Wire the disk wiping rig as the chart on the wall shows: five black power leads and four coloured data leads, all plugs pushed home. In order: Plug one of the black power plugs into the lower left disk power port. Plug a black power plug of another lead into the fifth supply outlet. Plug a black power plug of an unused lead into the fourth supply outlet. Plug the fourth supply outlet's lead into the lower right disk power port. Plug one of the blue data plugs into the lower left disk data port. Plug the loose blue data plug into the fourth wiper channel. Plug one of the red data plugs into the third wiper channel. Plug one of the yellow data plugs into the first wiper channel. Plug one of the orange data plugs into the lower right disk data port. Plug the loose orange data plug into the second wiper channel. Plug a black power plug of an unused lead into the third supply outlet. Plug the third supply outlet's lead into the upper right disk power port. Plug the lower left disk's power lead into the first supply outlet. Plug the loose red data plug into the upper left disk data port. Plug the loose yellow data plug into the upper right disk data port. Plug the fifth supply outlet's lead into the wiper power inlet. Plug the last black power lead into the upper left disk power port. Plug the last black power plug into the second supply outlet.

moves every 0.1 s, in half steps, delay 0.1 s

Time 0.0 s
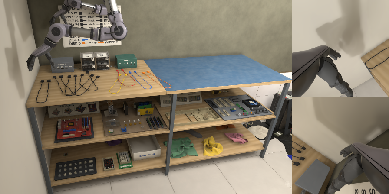C528 R337597711500600500403500474096t515488623i526605624m505606625r484606622l460602603e435567747 L366617547500600500597500526096t515512623i526395624m505394625r484394622l460398603e467572576

hold
Lm500502500
Lm500519499r501511501l500502501
Lm500544485r504542494l505524507
Lm500555462r505563467l511553495
Li500501500m500541456r503551447l512560467
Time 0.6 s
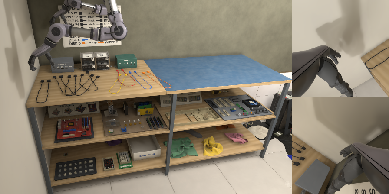C528 R337597711500600500403500474096t515488623i526605624m505606625r484606622l460602603e435567747 L366617547500600500597500526092t515512623i526395624m505416623r485410622l462404606e467572576

Lm500518469r501523457l507539453
Lr500504479l502511465
Li500499500m500501493r500501493l499499485
Lr500500495l500499494
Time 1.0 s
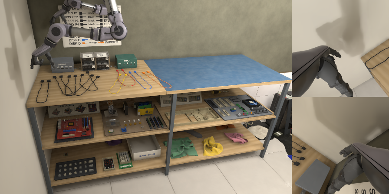C528 R337597711500600500403500474096t515488623i526605624m505606625r484606622l460602603e435567747 L366617547500600500597500526071t515512623i526396625m505456579r489460571l473464566e467572576

Lr500499496 B498502497
B493507490
B485515480
B478523470
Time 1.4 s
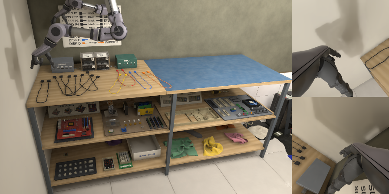C528 R341597712500600500403500476096t515488623i526605624m505606625r484606622l460602603e437567746 L366617547500600500597500524072t515512623i526395625m505457575r489460566l473463560e468572575

B471530461
B466536454
B461542446
B459545442
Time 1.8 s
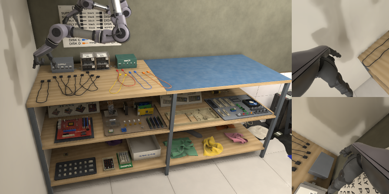C528 R361597713500600500401500486096t515488623i526605624m505606625r484606622l460602603e462566737 L368617547500600500599500514071t515512623i526395625m505457575r489460566l473463560e473572562

B457547439
B455550436
B455550435
B457548438
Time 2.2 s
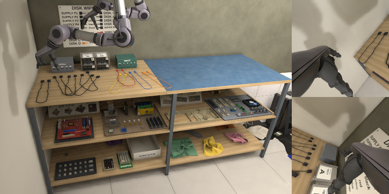C528 R401597709500600500400500507096t515488623i526605624m505606625r484606622l460602603e499566714 L373617544500600500600500493071t515512623i526395625m505457575r489460566l473463560e478572541

B457546440
B460543445
B465538450
B470532458
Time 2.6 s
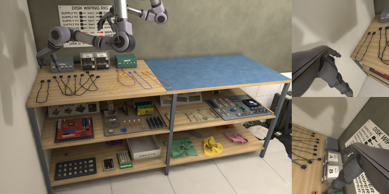C528 R432597699500600500403500525096t515488623i526605624m505606625r484606622l460602603e532566686 L377617542500600500597500475071t515512623i526395625m505457575r489460566l473463560e479572520

B477525467
B483518476
B490510486
hold
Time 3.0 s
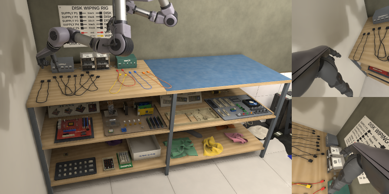C528 R448597692500600500406500534096t515488623i526605624m505606625r484606622l460602603e548566667 L378617541500600500594500466071t515512623i526395625m505457575r489460566l473463560e477572507

hold
hold
hold
hold
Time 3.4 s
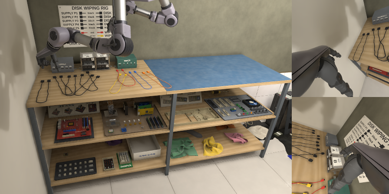C528 R448597692500600500406500534096t515488623i526605624m505606625r484606622l460602603e548567666 L378617541500600500594500466071t515512623i526395625m505457575r489460566l473463560e477572506

R500508502500514500500 L505498486502484500500t500499500i500501500
R500516502500526500500 L511498471502468502500t500496501i500504501
R502520500500532500500 L512496463502462502500t500493501i499507501
R502520504500532500500 L510496467504462502500t500491501i499509501
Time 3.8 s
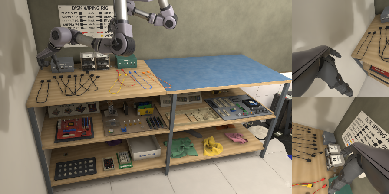C528 R448599692500600500411500545096t515488623i526605624m505606625r484606622l460602603e546569659 L379616537499600501598501481068t515510624i526398625m505457575r489460566l473463560e480571505

R500520502500530500500 L510496467504462504500t500490500i499510500
R500516502502528500500 L512496467502462504500t500490498i499510497
R500510502502516500500 L510498469502462502500t500489492i499510492
L510498469504462502500t500489488i499510488
